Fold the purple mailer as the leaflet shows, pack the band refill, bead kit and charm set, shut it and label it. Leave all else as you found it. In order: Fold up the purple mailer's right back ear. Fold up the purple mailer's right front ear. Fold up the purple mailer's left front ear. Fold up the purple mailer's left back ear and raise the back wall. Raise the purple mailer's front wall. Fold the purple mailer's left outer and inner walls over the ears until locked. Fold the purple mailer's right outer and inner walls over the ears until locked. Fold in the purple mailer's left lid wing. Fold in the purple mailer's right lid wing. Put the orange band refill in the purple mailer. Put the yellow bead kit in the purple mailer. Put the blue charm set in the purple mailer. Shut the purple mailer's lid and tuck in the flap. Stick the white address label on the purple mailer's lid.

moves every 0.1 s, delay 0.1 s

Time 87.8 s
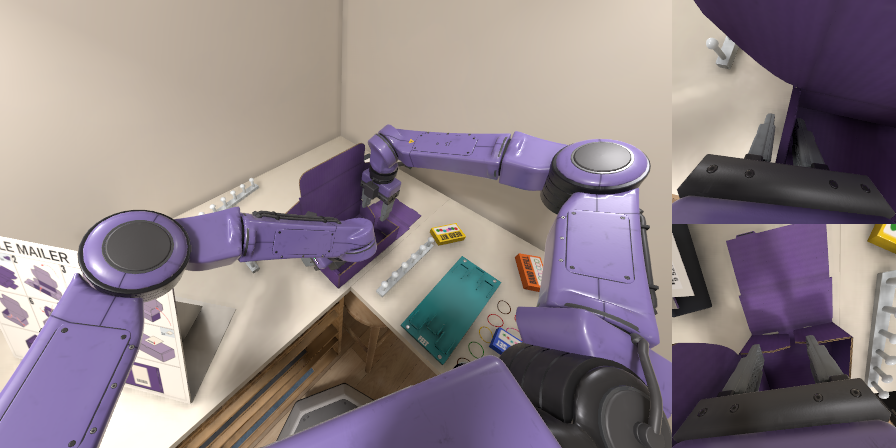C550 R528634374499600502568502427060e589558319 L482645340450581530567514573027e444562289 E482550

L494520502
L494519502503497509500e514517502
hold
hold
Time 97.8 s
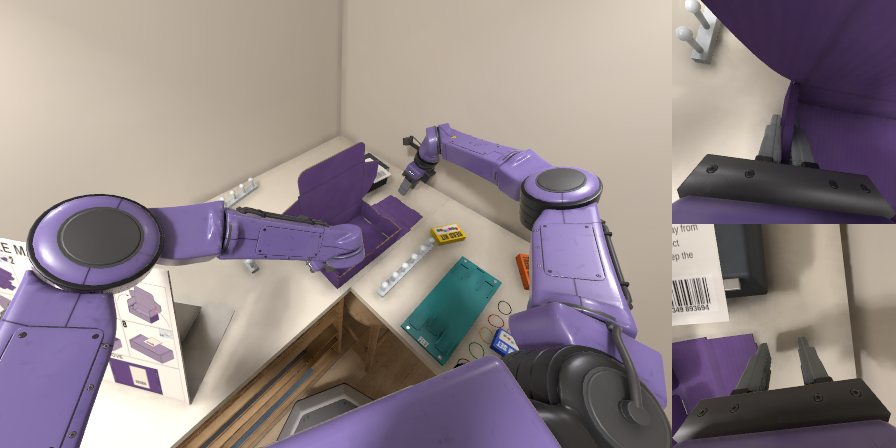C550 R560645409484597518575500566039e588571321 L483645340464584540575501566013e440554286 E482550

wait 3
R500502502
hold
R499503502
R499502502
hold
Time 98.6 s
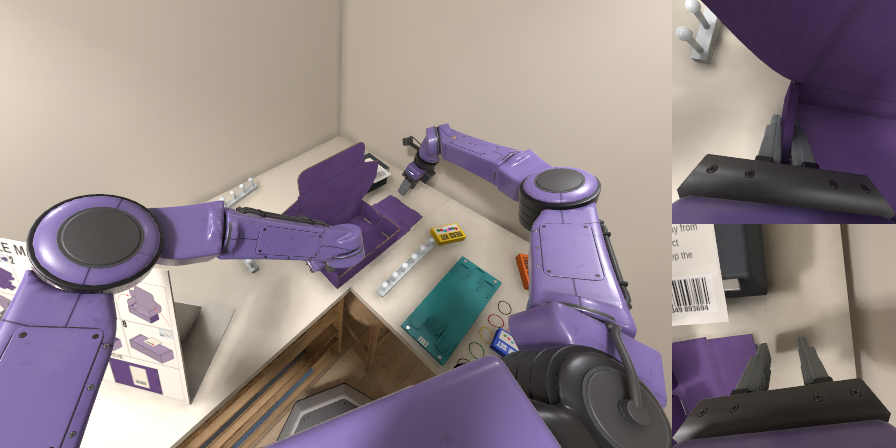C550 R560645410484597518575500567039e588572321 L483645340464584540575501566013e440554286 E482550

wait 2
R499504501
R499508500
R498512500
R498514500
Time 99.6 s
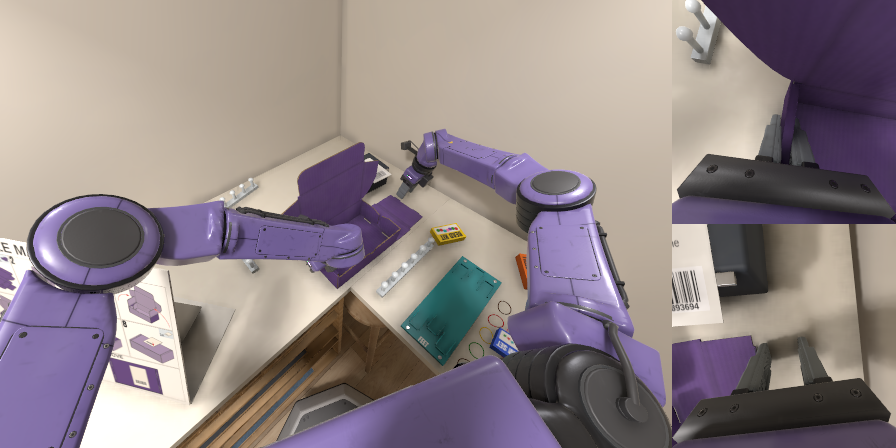C550 R559649409484597519575499567039e588573321 L483646340464584540575501566013e440554286 E482550

R493497496
R494490497
R495483497502500503500
R494479496505500506500
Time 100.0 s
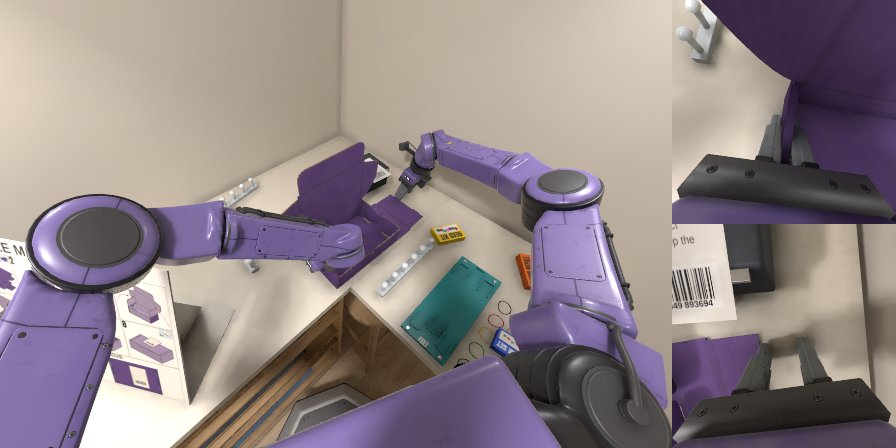C550 R557648408485597519575499567039e589572320 L483645340464584539575501566013e440554285 E482550

R492478494507501511500
R489478491507501516500
R485479488505501520500
R481482484504501523500
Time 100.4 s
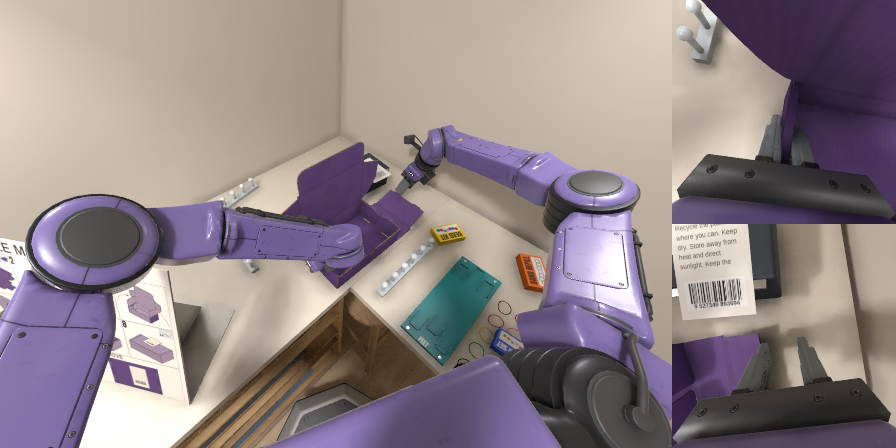C550 R556640406476594526575501566038e597569316 L483645340464584539575501566013e440554286 E482550

R478488481502501524500
R476495479500501524500
R476503480496501521500
R479506483494501517500
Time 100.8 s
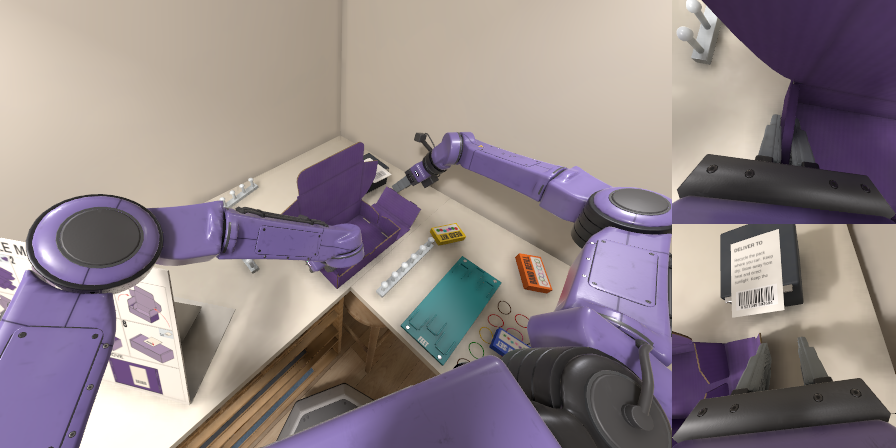C550 R550635401454583531574517565039e607572309 L483646340464584539575501566013e440554286 E482550

R485513488495501511500
R491519494497500505500
R498523500500500500500
R502524503501500498500
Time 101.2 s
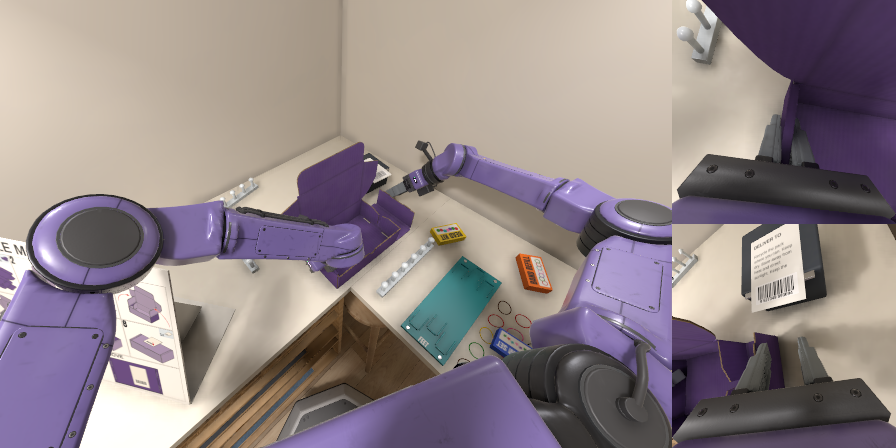C550 R545638396442577527571532563039e609575307 L483646340464584539575501566013e440554286 E482550

R502518503
R500509501499500500500
R496496498497499503500
R493488496494499506500
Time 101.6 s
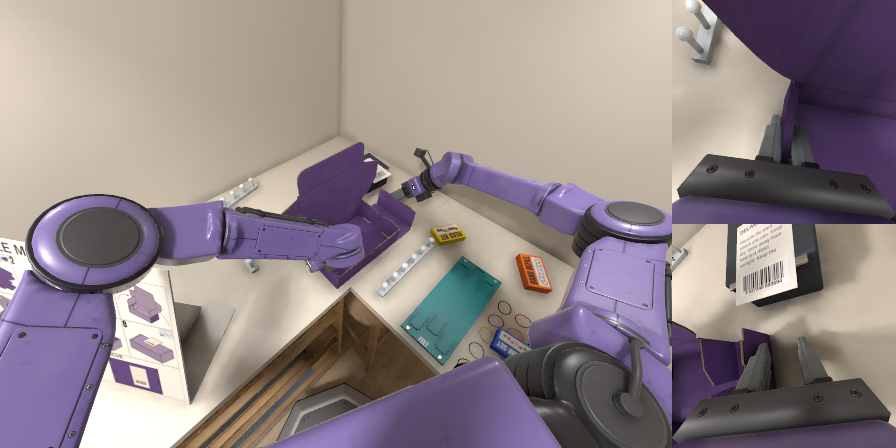C550 R545643397443577528572530563039e608576308 L483646340464584539575501566013e440554286 E482550

R488481492491499510500
R485479489490500511500
R480480484492500509500
R477481482
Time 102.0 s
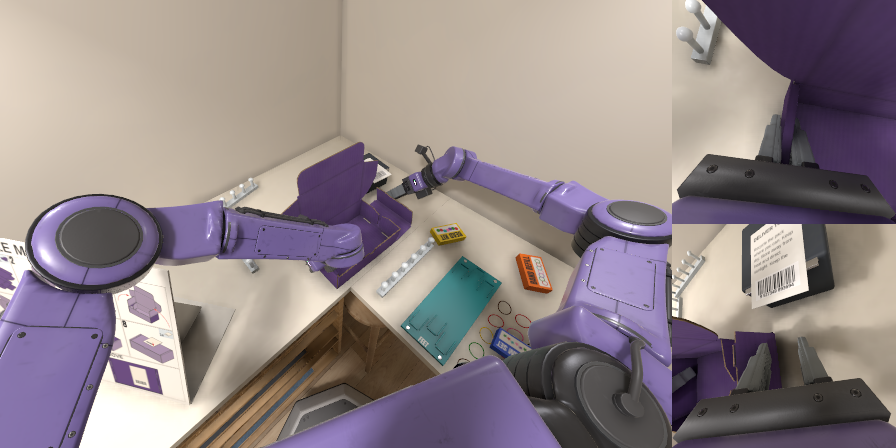C550 R542637393435573521568543560039e608576307 L483645340464584539575501566013e440554286 E482550

R474485479
R473490478
R474495479501500499500
R477499482503500496500
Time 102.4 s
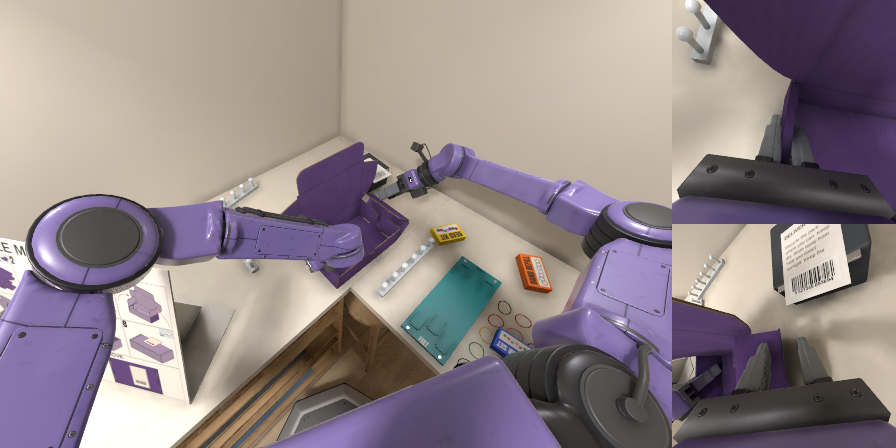C550 R535632387433572519566546559039e610574305 L483646340464584539575501566013e440554286 E482550

R480500484507500491500
R481500485511499486500
R481500485514499483500
R483502486515499481500
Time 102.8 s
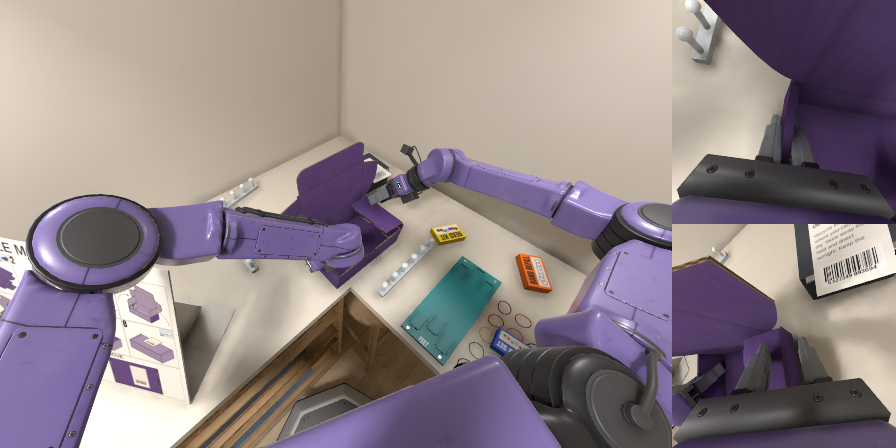C550 R528630381438575524570538561040e612573303 L483646340464585539575501566013e440554286 E482550

R487505490516500481500
R491508494515500482500
R494507498511500487500
hold
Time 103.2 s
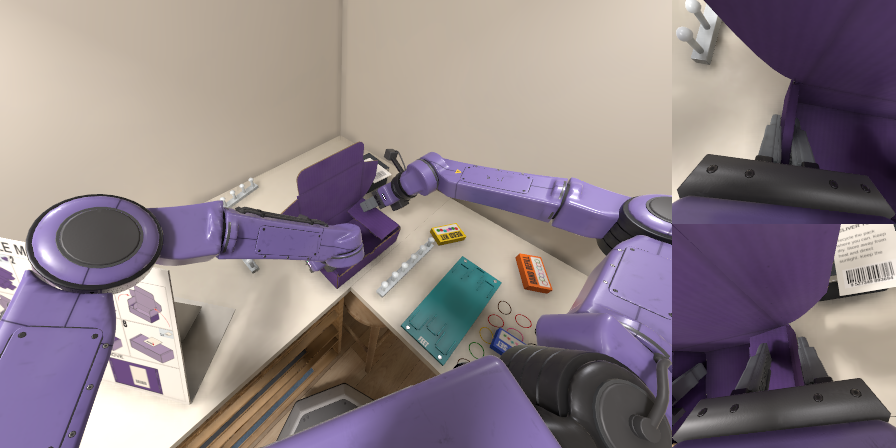C550 R523631377454580538574511566039e611569304 L483646340464585539575501566013e440554286 E482550

hold
hold
hold
hold
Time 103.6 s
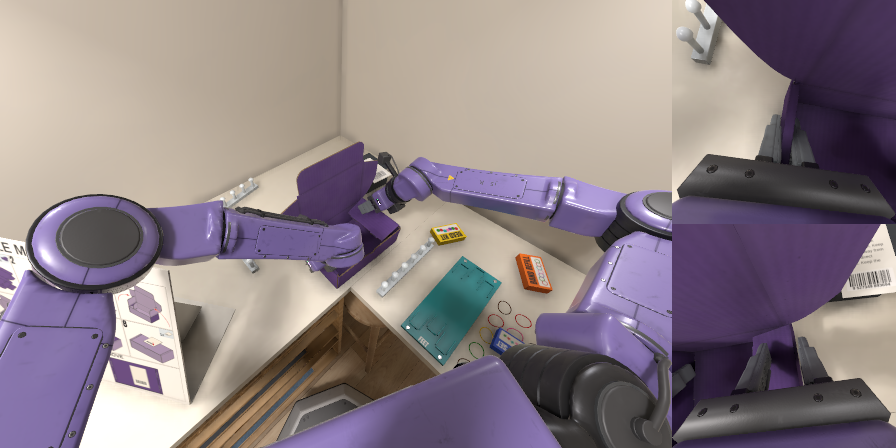C550 R522631376459581542575503566039e611569305 L483646340464584539575501566013e440554286 E482550

R500508502501500498500
R500514502502500497500
R502520504
R504522506
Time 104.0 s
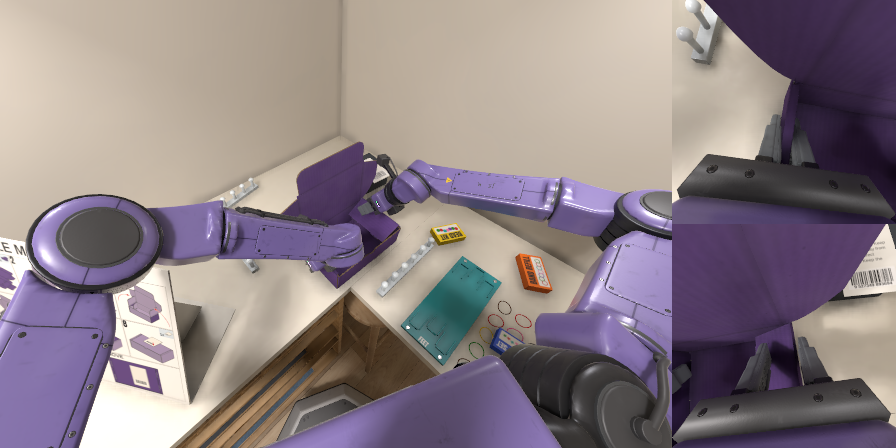C550 R522633376460581543575501566040e610569305 L483646340464585539575501566013e440554286 E482550

R508523508501501498500
R509522509502501498500
R508520508
R504516505
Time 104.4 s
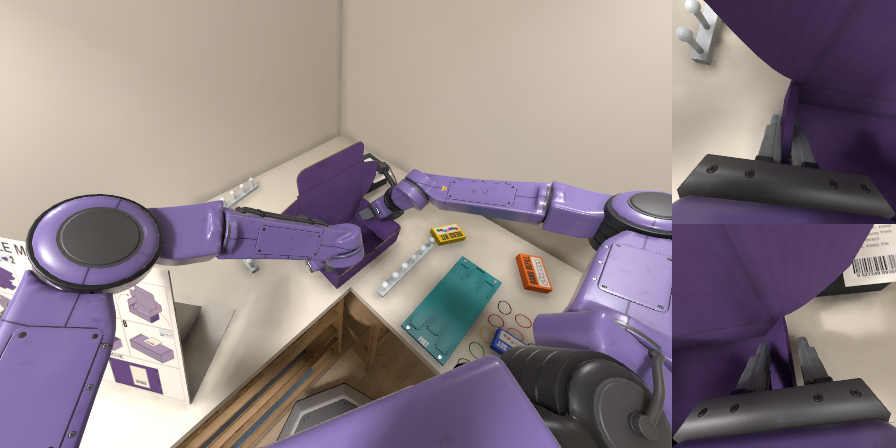C550 R524640378462581545575499566040e609570306 L483646340464584540575501566013e440554286 E482550

R502511503500500499500
R502508503
hold
hold
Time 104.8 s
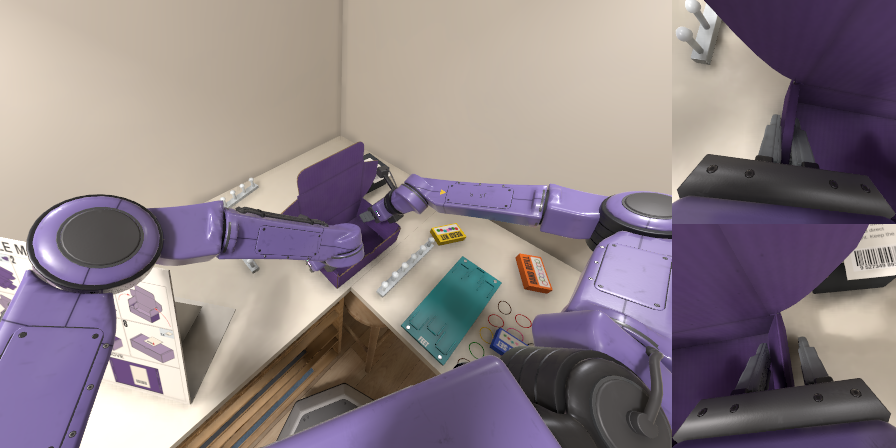C550 R525642378462581545575498566040e609571307 L483646340464585539575501566013e440554286 E482550

R502504503500500499460
hold
hold
hold
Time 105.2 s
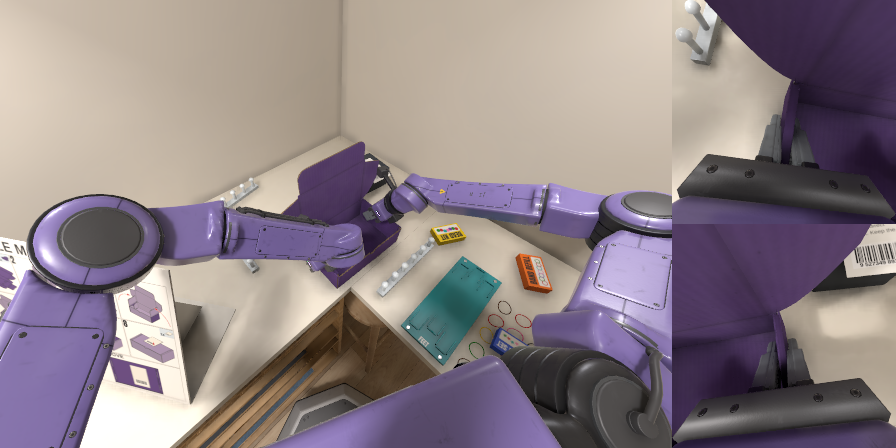C550 R525643378463582544575499566014e609571307 L483645340464584540575501566013e440554286 E482550

hold
hold
hold
hold
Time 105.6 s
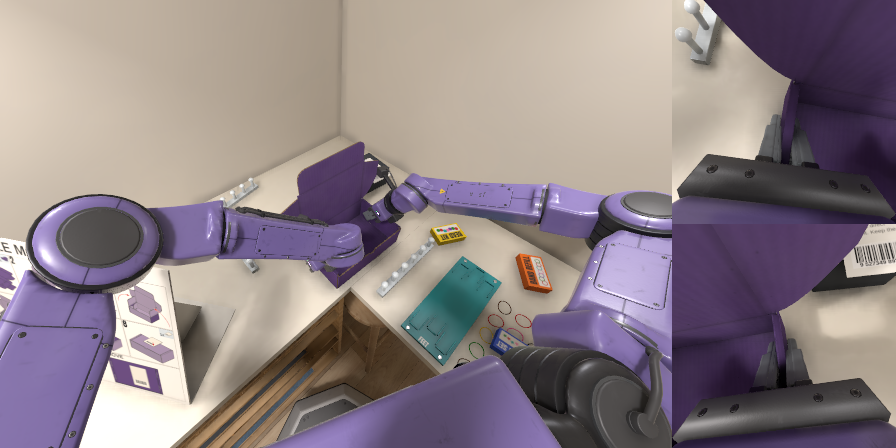C550 R525643378463582544575499566013e609571307 L483645340464584540575501566013e440554286 E482550

hold
hold
R501508503501500500509
R501514504
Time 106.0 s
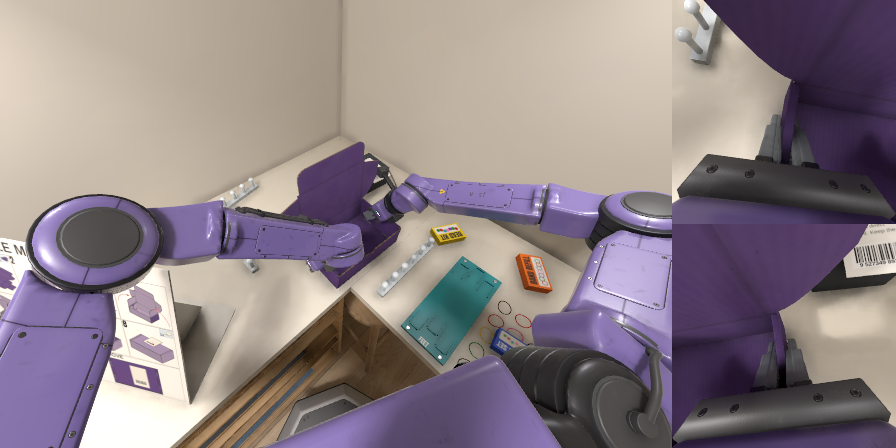C550 R525643378463581544575499566012e609571307 L483646340464585540575501566013e440554286 E482550

R501518504
R502521504501500500509e499510502
R502521504e500509501
R501519504
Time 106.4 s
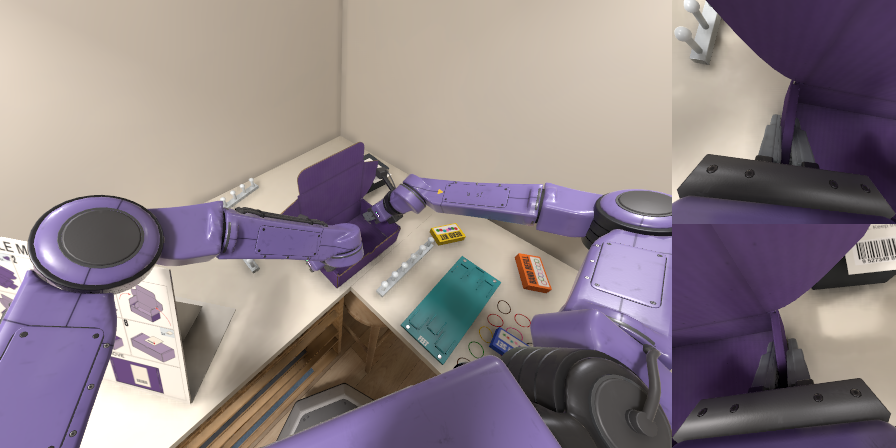C550 R525644379464583544575498566014e608571308 L483646341465585540575501566013e440555287 E482550

R501517504503499502509
hold
hold
hold
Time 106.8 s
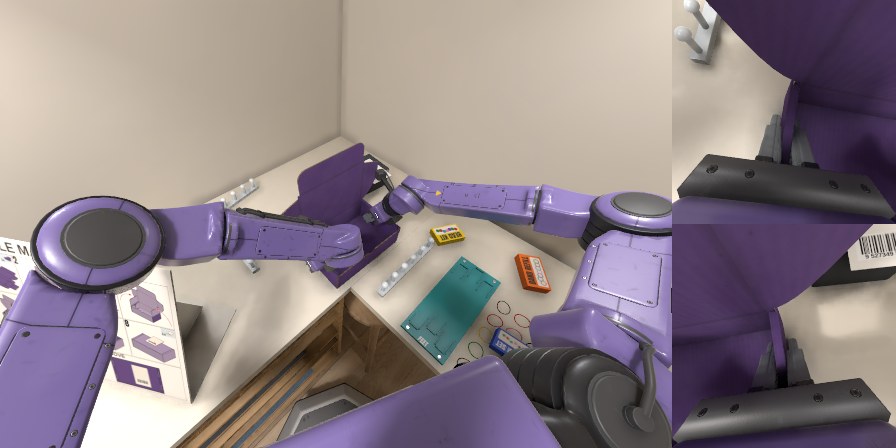C550 R525646379465583543576497565015e608572309 L483646341465585540575501566013e440555287 E482550

hold
R500510505503499503490 L497507503504499506510
R500507505 L497505502504499506509
R500506505504499503500 L498496502
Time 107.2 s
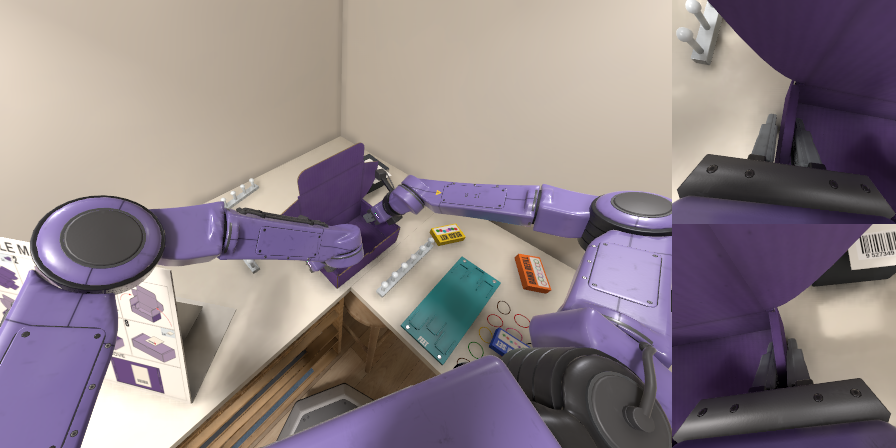C550 R525646379465584543576498565013e608572309 L483646341464584540575501566023e440555287 E482550

L499484500
L501466498504501504500
L500451496504503503500
L492450494504508502500
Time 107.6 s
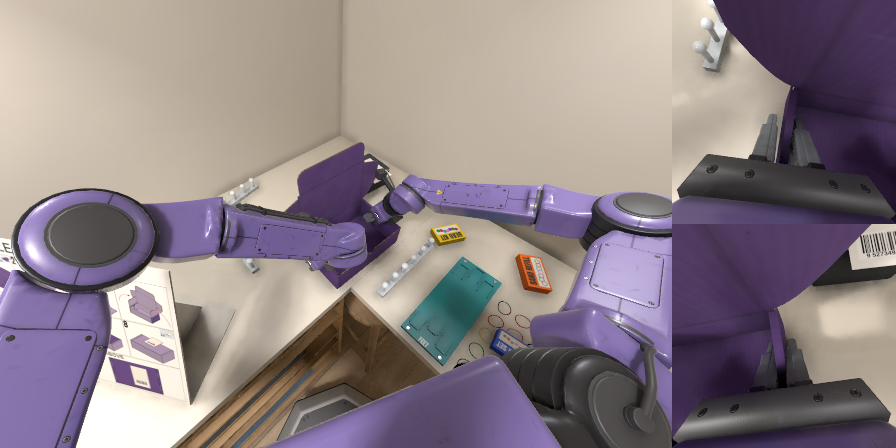C550 R525645378465584542575499566013e608572308 L483639339461582542575502566022e441551285 E482550

L481460492505514503500
L472473491507518503500
L464481487507519504500
L459485483507519505500
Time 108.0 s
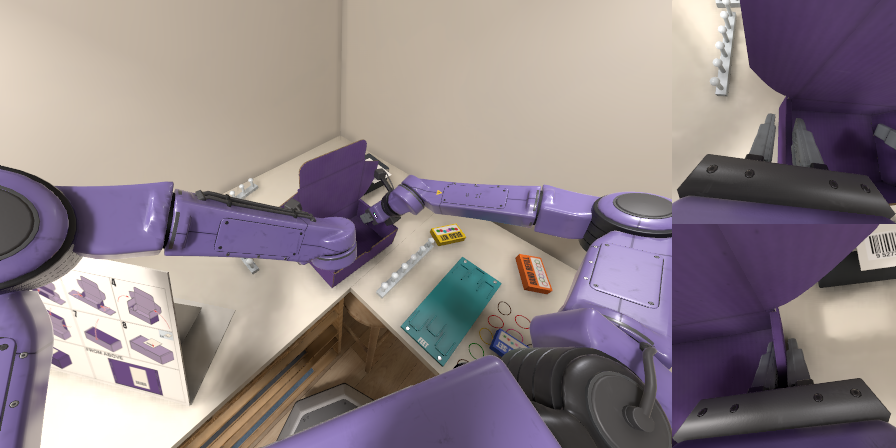C550 R522645376461582541575503566015e608572307 L479626337469578555585498552027e433540279 E482550

R500500500500500500500 L500500500500500500500
R488498494499499505493 L521505511498496497506
R490498496499499505494 L529509515497492497500
R500500501501499502494
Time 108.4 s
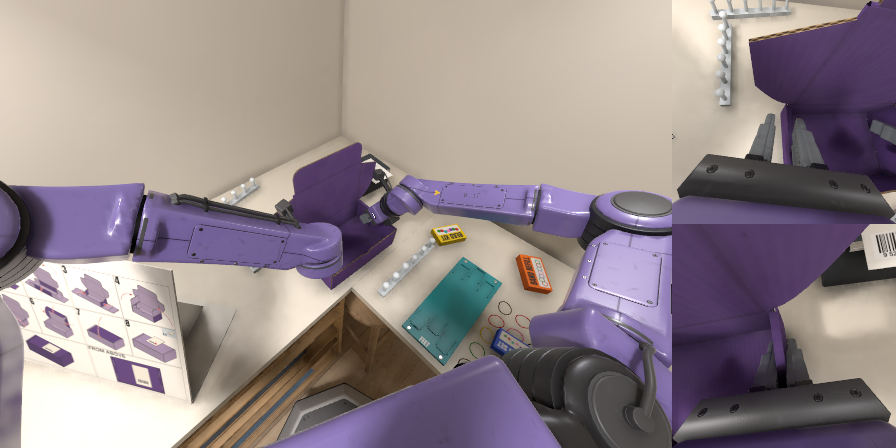C550 R522645375462583541576503565013e607572307 L478626337471577557587497549028e429539277 E482550

hold
L497499497500500500494
R499501500 L495494497500502500500
R501503501 L491487496501504501500
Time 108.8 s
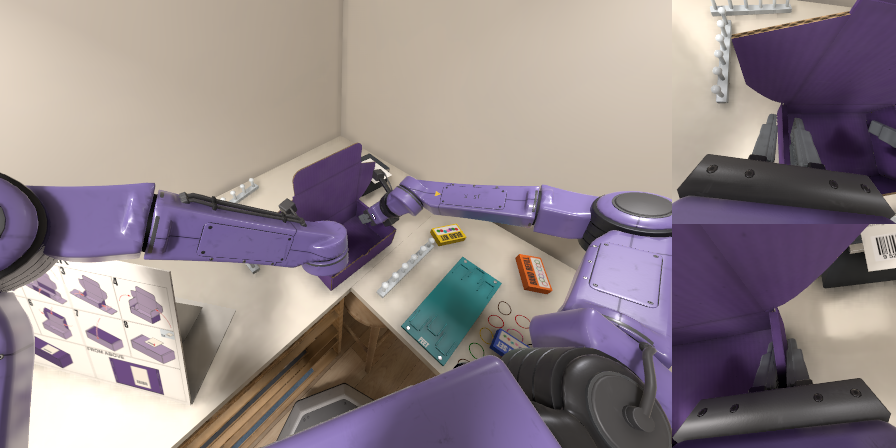C550 R522645376461582542575502566013e608572308 L479625337470577557587497549022e430539278 E482550

R501503500 L478484492504510502500
L464487487506515503500
L455491484507519504500
L454494484507521505500e450486465
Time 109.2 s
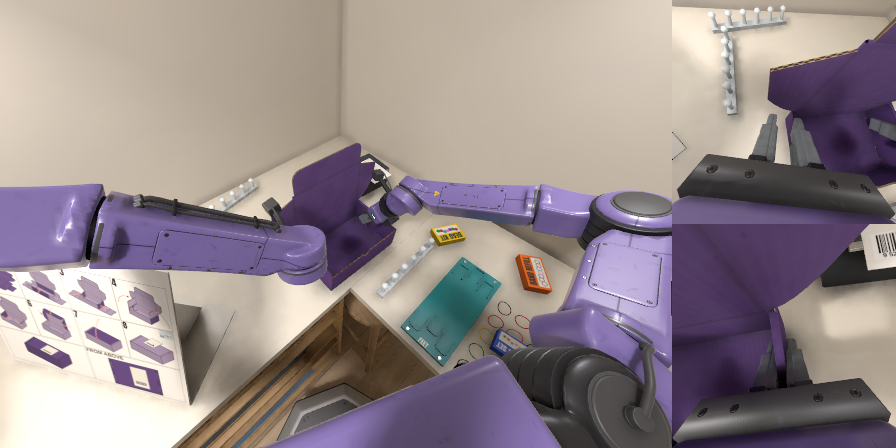C550 R522645376462583541575502566013e607572308 L471621334476573564592497538022e422535273 E482550

L461497498506519504500e459493471
L471500515505515503500e471501483
L482502528503508502500e485508497
L492503531
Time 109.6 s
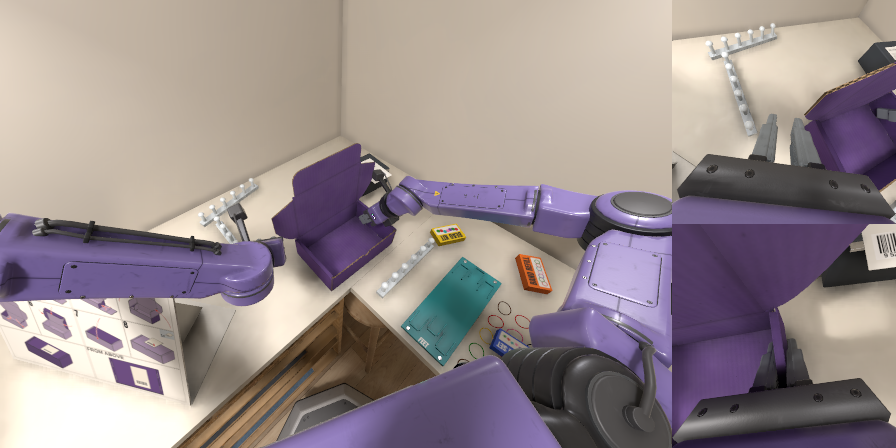C550 R522645376462583541575502566013e608572308 L458620334487568573598499518022e407532263 E482550

R500502501 L501503520
L510501505
L517500491
L521500483
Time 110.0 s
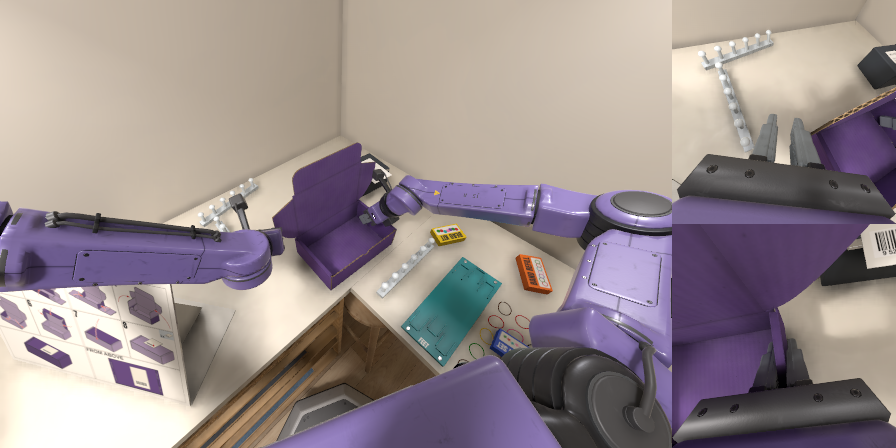C550 R522645376463583541576502565013e608572308 L458620340488567573599500517021e407534265 E482550

L527501482500499500500
L533501484500496500500
L538501490500490500500
L540500498500484500500
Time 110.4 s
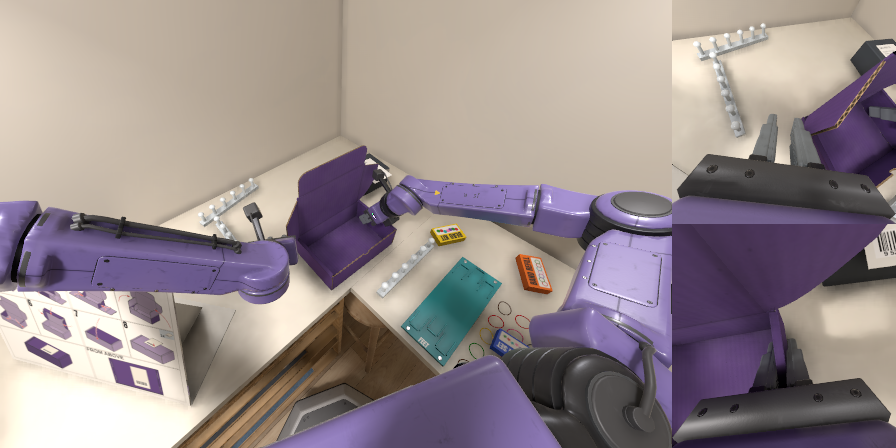C550 R522645376462583540575503566013e608572308 L467620334486567573598499519022e412533267 E482550

L538501506500480500500
L534501513499479500500
L528501519499479500500
L522500524500479500500
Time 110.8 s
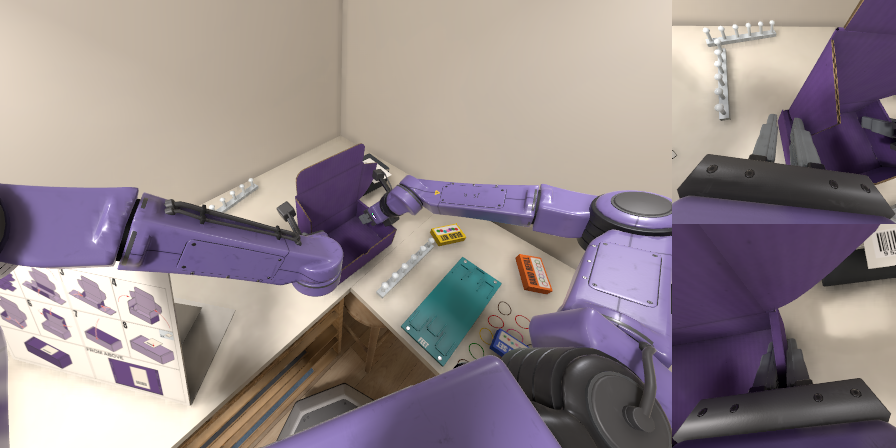C550 R522645376462583540575503566013e607572308 L478620337470567568592500540022e429534274 E482550

L515500527500480500500
L508500528500482500500
L499500527500486499500
L492500526500491499500
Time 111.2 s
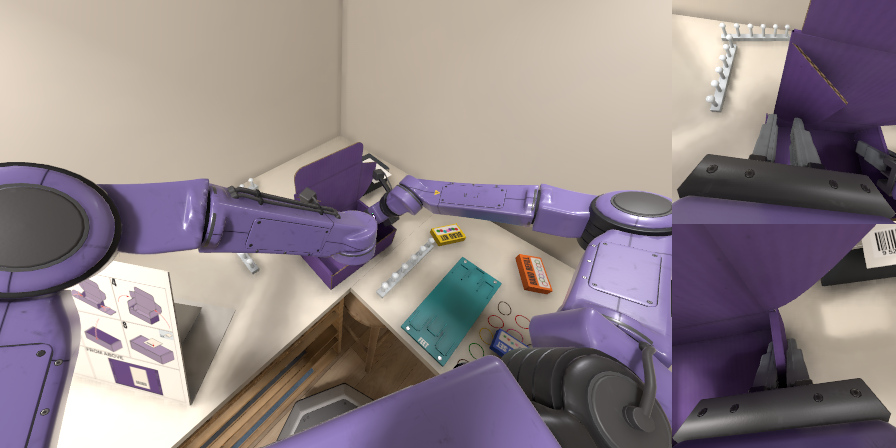C550 R522645376462583540576503565013e607572308 L483620345455567559580500560022e443540279 E482550

L488500522
L488500517e500503502
L492500511501500500500
hold
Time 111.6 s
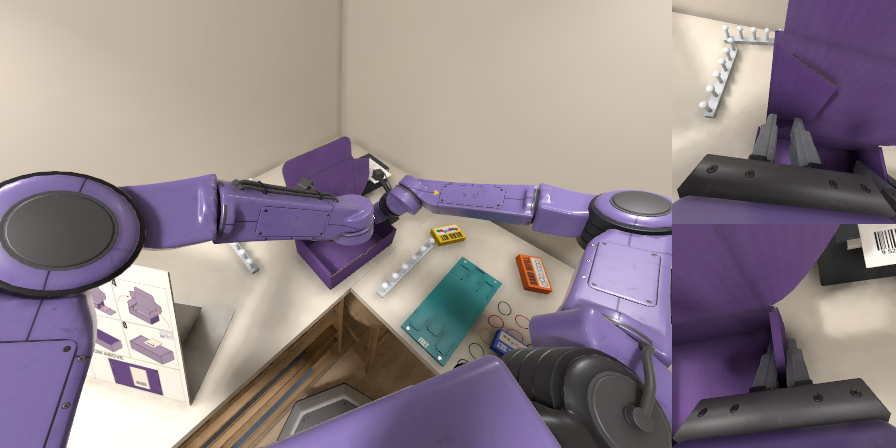C550 R522645376463584541576502565013e607572308 L480620352452567556576500565022e445543280 E482550

L498500502
hold
L503500494
L510500487
L515501475
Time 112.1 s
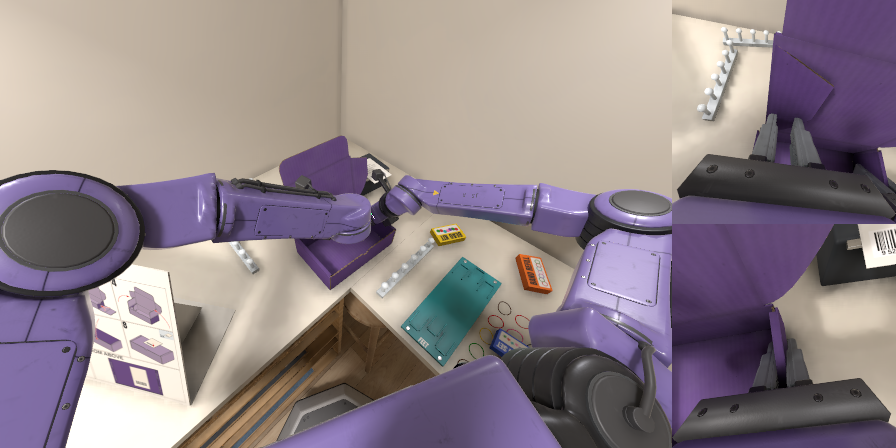C550 R522645376463584541576502565013e607572308 L479620352452567557576499565022e445542280 E482550

L516501466
L512501459
L507500457
L504503464497499498500
